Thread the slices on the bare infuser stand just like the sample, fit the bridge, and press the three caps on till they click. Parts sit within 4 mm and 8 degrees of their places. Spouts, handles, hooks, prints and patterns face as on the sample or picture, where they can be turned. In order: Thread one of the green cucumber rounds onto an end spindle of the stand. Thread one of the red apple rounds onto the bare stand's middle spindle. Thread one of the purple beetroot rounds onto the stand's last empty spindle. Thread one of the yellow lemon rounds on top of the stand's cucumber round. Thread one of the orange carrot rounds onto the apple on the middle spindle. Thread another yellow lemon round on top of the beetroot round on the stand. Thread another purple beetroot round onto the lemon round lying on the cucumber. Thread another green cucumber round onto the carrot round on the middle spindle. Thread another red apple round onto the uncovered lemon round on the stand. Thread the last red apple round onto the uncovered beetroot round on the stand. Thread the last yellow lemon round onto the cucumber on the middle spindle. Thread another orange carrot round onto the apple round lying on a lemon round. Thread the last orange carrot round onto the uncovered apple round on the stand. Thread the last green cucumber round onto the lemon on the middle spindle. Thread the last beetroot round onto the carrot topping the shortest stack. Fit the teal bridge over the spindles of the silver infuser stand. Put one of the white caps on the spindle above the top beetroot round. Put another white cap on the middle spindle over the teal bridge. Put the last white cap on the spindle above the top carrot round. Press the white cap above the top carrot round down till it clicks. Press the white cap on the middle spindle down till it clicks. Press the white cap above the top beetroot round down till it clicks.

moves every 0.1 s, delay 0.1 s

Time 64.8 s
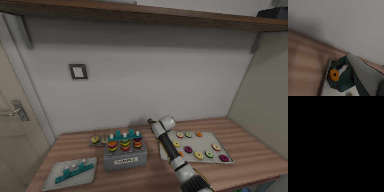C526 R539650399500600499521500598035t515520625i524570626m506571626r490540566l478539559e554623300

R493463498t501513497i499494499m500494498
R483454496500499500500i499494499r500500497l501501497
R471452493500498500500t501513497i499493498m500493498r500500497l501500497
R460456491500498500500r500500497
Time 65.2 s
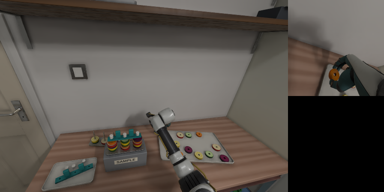C526 R535637398500600500521500598033t515522624i524569626m506570625r490540563l479540557e552621303

R454460489500498500500r500500497l500500498
R451464488
R449468487500499500500r500501497l500500498
R446473488500499500500
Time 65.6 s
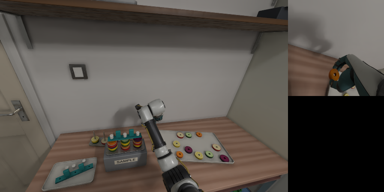C526 R519623394500600500519500598032t515522624i524569625m506570625r490540560l479540554e536619307

R444477489t500512498l500501498
R442484491r499501498
R441491493
R440498495
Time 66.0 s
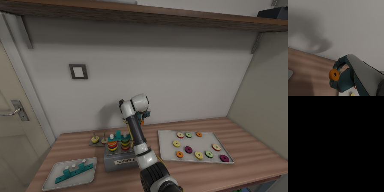C526 R500616391500600500518500598033t515522624i524569625m506570625r490541557l479540552e515614306

R440502496t501513497i500494499r500501499l500501499
R440506495
R440509494500501500500
R442511492
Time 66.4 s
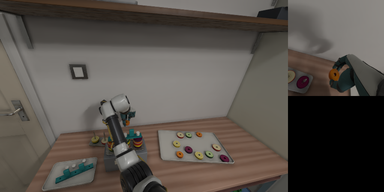C526 R475617390500600499518501598032t515522624i524569625m506570625r490542556l478541551e499608302

R443511490
R445511488501501501500
R450510487501502501500
R460509487
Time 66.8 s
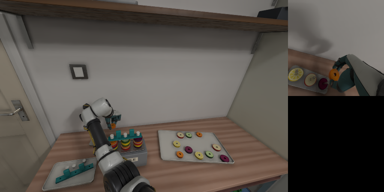C526 R456621387500600499520501598032t515522624i524569625m506570625r490542556l478542551e488601298

R472507490
R483504493
hold
hold
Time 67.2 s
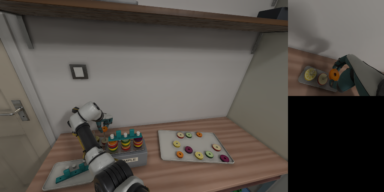C526 R443625383500600500521500598032t515522624i524569625m506570625r490542556l478542551e482597295

hold
hold
R500506499
R499512499
R499517499
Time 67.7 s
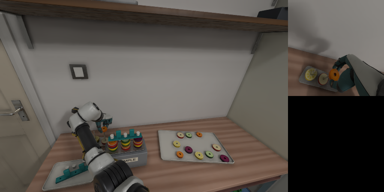C526 R443625383499600500521500598032t515522624i524569625m506570625r490542556l478542551e482597295

R499514499
R500509499
hold
hold
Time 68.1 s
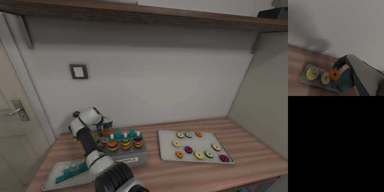C526 R443632383500600500521501598032t515522624i524569625m506570625r490542556l478542551e483599294

R500498498
hold
R500500498t502518496i498491498m500491497r500501500
R499503497t502520496m500490497
R499506497
R499509497
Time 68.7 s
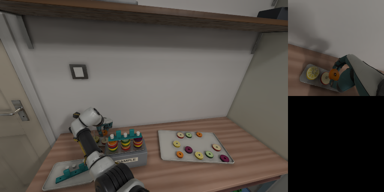C526 R443633383499600500521500598032t515522624i524568625m506570625r490543556l478542551e483600294

R500513498t502520495i499490498
R500519499
R500525498
R500529498
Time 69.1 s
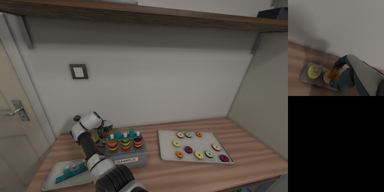C526 R443638383499600500521500598032t515523625i524568626m506570625r490543556l478542551e483601294

R500527498
R500523498
R500515498
hold
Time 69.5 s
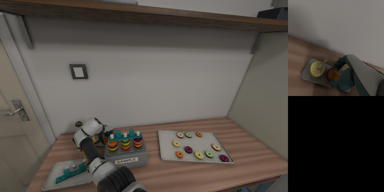C526 R443647383500600500521500598032t515522625i524568626m506570625r490543556l478542551e484603293

hold
R500501498t502515497i499493498m500493498
R500497498t500505499i500498499m500497499
Rt500499500i500501500m500501500
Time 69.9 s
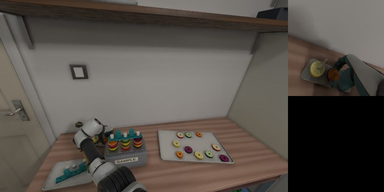C526 R443648384499600500521500598032t515522625i524568626m506570625r490543556l478542551e484603294

R500496498t500497500i500503500m500503500
R500490497t500495500i500505500m500505500
R499481498t500489500i500514500m500512500r500499502l500499501
R499467499t500492500i499511500m500509500r500498506l501498505
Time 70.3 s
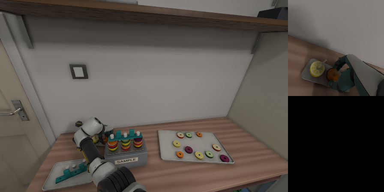C526 R443647383500600499521501598038t515519625i524572626m506573625r490543556l478542551e485603293

R500455499t500496500i499507500r500499504l500499504
R501447499m500501500r500499503l500499503
R505447500500501499500i500499500r500500502l500500502
R521456504500503499500
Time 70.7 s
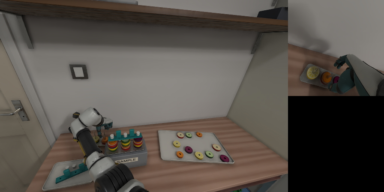C526 R443632383499600500521500598055t515512625i524582626m506582625r490541561l478540555e483600294

R540469507500505500500r500500502l501500502
R555481508500505500500r500500502
R559486507500504500500r500500502l500500502
R561490505499504500500r500500502l500500502
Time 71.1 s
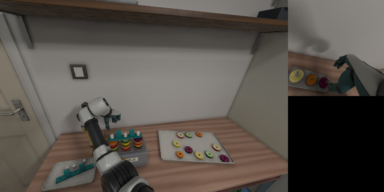C526 R455619386499600500526500597054t515512625i524581626m506582625r490541563l479540557e486601297

R560491504500504500500
R560493502500503499500r500499501
R560494501500503499500r500499501
R561496499500503499500
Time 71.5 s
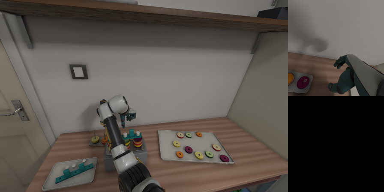C526 R478616388499600500530500595054t515512625i524581626m506582625r490541565l478539559e497609301

R561498499500504500500
R561501498500505500500
R561503497500507500500
R560506496500508499500
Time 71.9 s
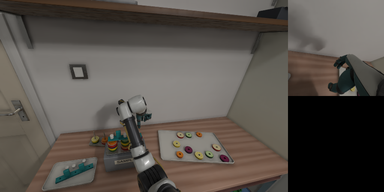C526 R504616388499600500536500593054t515512625i524581626m506582625r490540566l478540559e513615304

R559510496499509499500
R558515496499510500500
R558519495500511500500
R556522494500511500500
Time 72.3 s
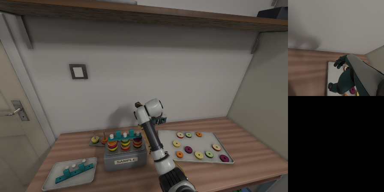C526 R524620387500600499545501589054t515512625i524581626m506582625r490540566l478540559e533620305

R554525494500511499500
R552529493500511500500
R549532493500511500500
R543532492500510500500
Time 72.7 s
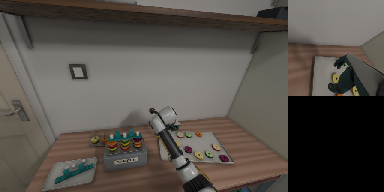C526 R545630385500600499558501582054t515512625i524581626m506582625r490540566l478540559e556622300

R536530492500508499500
R525525492500505499500
R515518493501503500500
R506509496501502500500
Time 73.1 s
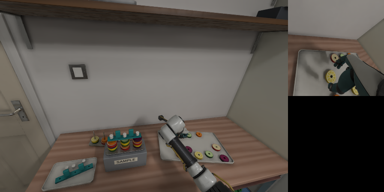C526 R559643382500600499566501575054t515512625i524581626m506582625r490540566l478540559e571621293

hold
hold
hold
hold
hold
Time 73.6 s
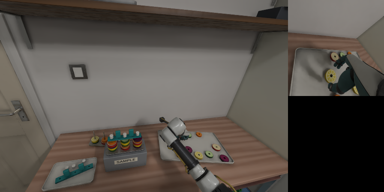C526 R561645382500600500567500574054t515512625i524581626m506582625r490540566l478540559e574621292

R498502498
R497507498
R497511498
R499511498
R500507498
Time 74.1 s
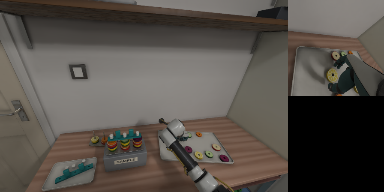C526 R560648382500600500567500574054t515512625i524581626m506582625r490540566l478540559e572623291

hold
hold
hold
R499499499t500505500i500495500m500495500
R499500499
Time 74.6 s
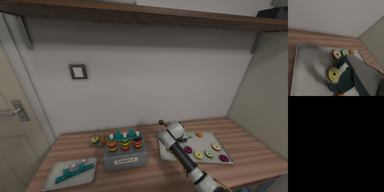C526 R560650381500600500567500574054t515512625i524581626m506582625r490540566l478540559e572624290

Ri500495500m500495500
R500499499t500504500i500495500m500495500
Rt500504500i500494500m500495500
R500497499t500500499i500494500m500495500
R500490499t500502500i500499500m500499500
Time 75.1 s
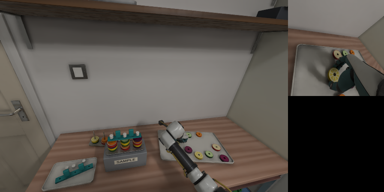C526 R560651382500600500567500574043t515517625i524574626m506575625r490540566l478540559e572624290

R498480499t500508499i500498499m500499499r500500499l501500499
R492467501500499500500t501514498i499497499m500498499r500500497l501500497
R484459502i499495499m500496499
R470455505500497500500t501512498i499493499m500493498r500500497
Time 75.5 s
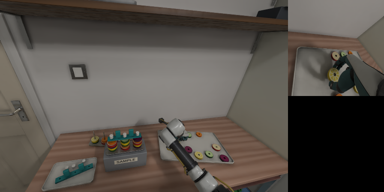C526 R559645382500600500567500574041t515518624i524574625m506574625r490540565l479540558e572622292

R459457506500496500500r500500497l500500498
R450461507500495500500l500500498
R447463507500495500500r500500497l500501498
R445466506500495500500
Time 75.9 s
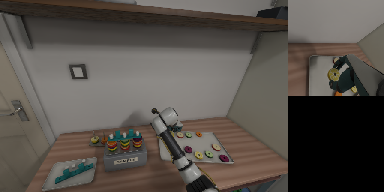C526 R548631384500600500564500577039t515519624i524573625m506573625r490540562l479540556e555622300

R445469506500496500500r500501497l500501498
R443472505500497500500
R441474504
R440478502500500500500r499501498l500501498
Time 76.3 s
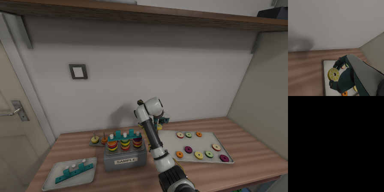C526 R525618387500600500560501580039t515519624i524573625m507573625r490541558l479541553e530618307

R440483501500502500500
R439490500500505500500
R438496498501507500500r500502499
R438503496501507500500
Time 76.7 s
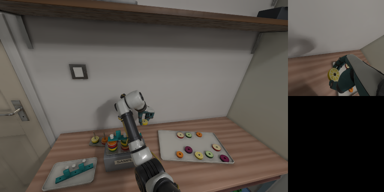C526 R503612388500600499562501579038t515519624i524573625m507573625r490541556l478542551e508609307

R439509494501508500500
R440515493500507500500
R442518491500507500500
R448520490500505500500
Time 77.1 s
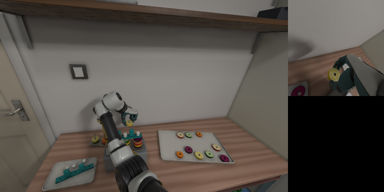C526 R480615387500600500569500572038t515519624i524573625m507573625r490543556l478542551e493601303

R454520489
R467517491501502501500
R478512493
R490506496
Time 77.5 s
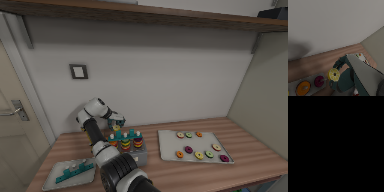C526 R463622384500600499573500569038t515519624i524573625m507573625r490543556l478542551e485595300

R496501498500500500500
hold
hold
hold
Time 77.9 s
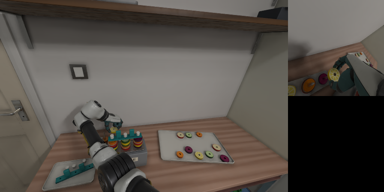C526 R459625383500600500573500568038t515519624i524573625m507573625r490543556l478542551e484593299

R500505499
R500511499
R500516499
R500514498
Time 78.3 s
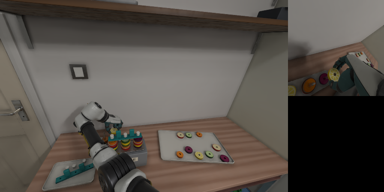C526 R459628383500600500573500568038t515519624i524573625m507573625r490543556l478542551e484594299

R500509498
hold
hold
hold
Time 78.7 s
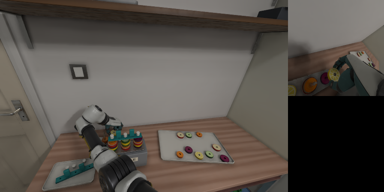C526 R459632383500600500573500568038t515519624i524573625m507573625r490543556l478542551e484596299

R499501498t501516497i499491498m499492498
R499504498t501518496i499490498m499491498
R499508498t501519496
R500511498i499490498
R500517499
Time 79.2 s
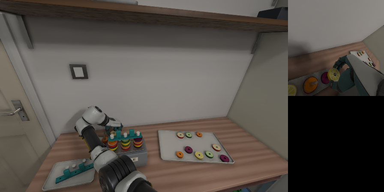C526 R459634383500600500573500568037t515520624i524572625m506572625r490543556l478542551e484596299

R500521499
R500526498
R500526498
R500523498
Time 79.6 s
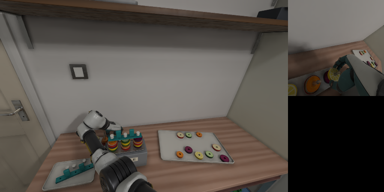C526 R459641383500600500573500568037t515520624i524572625m506572625r490543556l478542551e485597298

R500517498
R500509498
R500504498
hold
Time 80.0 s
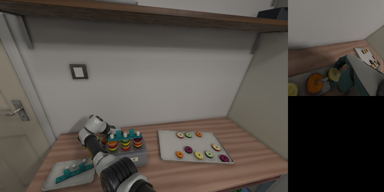C526 R459648383500600500573500568037t515520624i524572625m506572625r490543556l478542551e485598299

hold
R500500498t501514498i499493499m500493499
R500497498t501505500i500498500m500498500
R500497498t500499500i500501500m500501500
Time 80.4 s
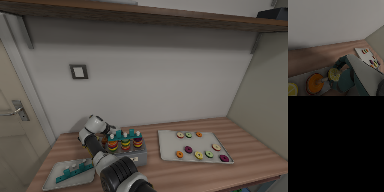C526 R459648383500600500573500568037t515520624i524572625m506572625r490543556l478542551e485598299

R500496498t500497500i500503500m500503500
R500489498t500495500i500505500m500505500
R500480498t500493500i500509500m500508500r500498504l501498502
R500466499t500495500i500507500r500499504l500499503
